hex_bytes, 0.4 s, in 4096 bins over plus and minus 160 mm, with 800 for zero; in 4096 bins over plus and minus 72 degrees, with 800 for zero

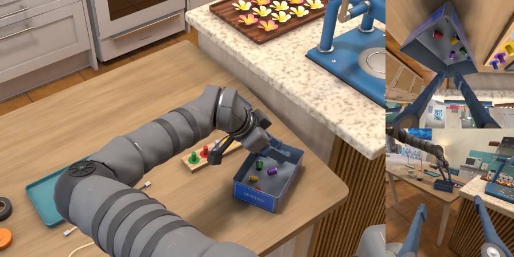R 537 789 652, -88 18 44, 37 -34 86, 124. L 177 851 819, 57 78 28, -37 -6 93, 23. Camera 935, -1 69 73, 100 2 0

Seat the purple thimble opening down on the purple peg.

80080080080080080000095A7F597D7FE811808D0B
